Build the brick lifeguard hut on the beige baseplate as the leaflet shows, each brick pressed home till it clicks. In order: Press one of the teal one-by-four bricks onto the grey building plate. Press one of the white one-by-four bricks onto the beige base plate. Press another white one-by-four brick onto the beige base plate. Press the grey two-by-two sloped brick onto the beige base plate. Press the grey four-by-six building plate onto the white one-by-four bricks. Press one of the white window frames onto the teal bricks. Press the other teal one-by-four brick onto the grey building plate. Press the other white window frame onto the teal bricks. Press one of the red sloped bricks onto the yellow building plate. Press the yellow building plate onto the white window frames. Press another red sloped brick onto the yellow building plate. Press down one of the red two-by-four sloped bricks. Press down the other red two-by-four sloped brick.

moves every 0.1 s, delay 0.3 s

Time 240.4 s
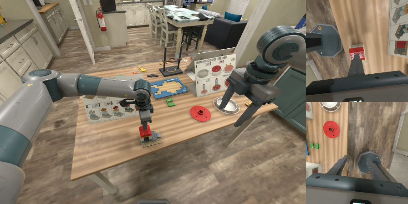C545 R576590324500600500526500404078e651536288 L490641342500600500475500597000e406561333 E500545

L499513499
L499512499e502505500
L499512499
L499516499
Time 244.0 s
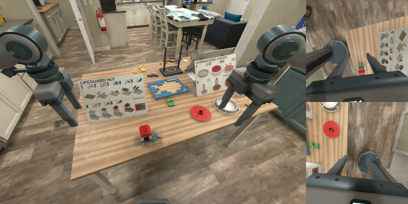C545 R576590324500600500526500404078e652536289 L426590323500600500474500597076e350534287 E500545

L501500499
hold
hold
hold
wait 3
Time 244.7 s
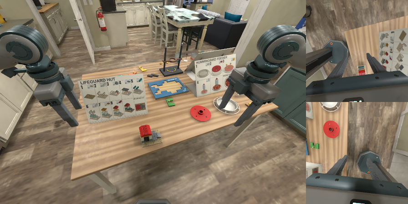C545 R576590324500600500526500404078e652536289 L426590323500600500474500597076e350534287 E500545

hold
hold
hold
hold
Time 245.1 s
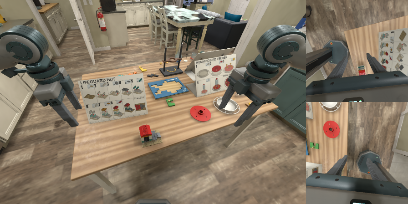C545 R576590324500600500526500404078e652536289 L426590323500600500474500597076e350534287 E500545

hold
hold
hold
hold
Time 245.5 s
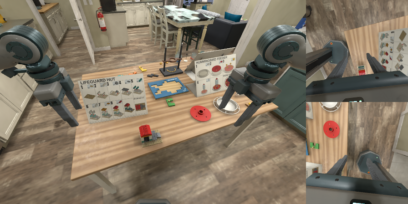C545 R576590324500600500526500404078e652536289 L426590323500600500474500597076e350534287 E500545

done
